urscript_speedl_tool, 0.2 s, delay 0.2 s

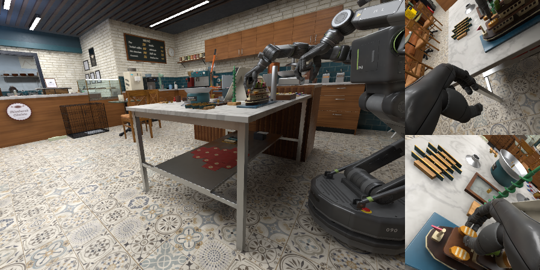R 294 25 1111, -5 100 -3, -77 -2 64, 12, tips 16 33 124, 25 60 125, 6 60 125, -10 43 56, -22 41 51. L 473 -16 821, 0 100 1, 87 0 -50, 25, tips 15 -27 125, 24 -67 125, 6 -67 125, -10 -41 66, -22 -39 59. Base. Camera 934, -1 27 96, 100 4 0

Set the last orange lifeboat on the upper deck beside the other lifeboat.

speedl(in_tool([-0.010, -0.003, 0.014, 0.02, 0.02, 0.02]), a=5) # right
rq_move(255) # right
set_thumb([0.000, 0.000, 0.000]) # right
set_index([0.000, 0.000, 0.000]) # right
set_middle([0.000, 0.000, 0.000]) # right
set_ring([0.000, 0.000, 0.000]) # right
set_little([0.000, 0.000, 0.000]) # right
speedl(in_tool([0.000, 0.000, 0.000, 0.00, 0.00, 0.00]), a=5) # left
rq_move(187) # left
set_thumb([0.000, 0.000, 0.000]) # left
set_index([0.000, 0.000, 0.000]) # left
set_middle([0.000, 0.000, 0.000]) # left
set_ring([0.000, 0.000, 0.000]) # left
set_little([0.000, 0.000, 0.000]) # left
set_base([0.000, 0.000, 0.00])
